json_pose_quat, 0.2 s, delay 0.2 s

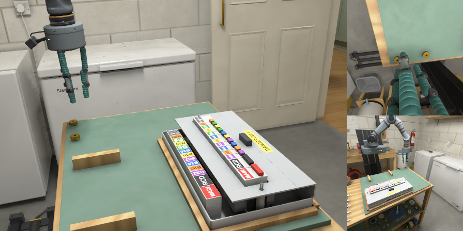R 381 361 117, 1 1 -100, 60 -80 0, 38. Base. Camera 435 -584 428, 22 89 -40, 96 -26 -5
{"arm": {"position": [0.381, 0.361, 0.117], "rotation": [0.001, -0.948, -0.317, -0.007], "gripper": 0.038}, "base": [0.000, 0.000, 0.000]}

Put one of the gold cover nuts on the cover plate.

{"arm": {"position": [0.356, 0.386, 0.071], "rotation": [0.003, -0.948, -0.319, -0.002]}}
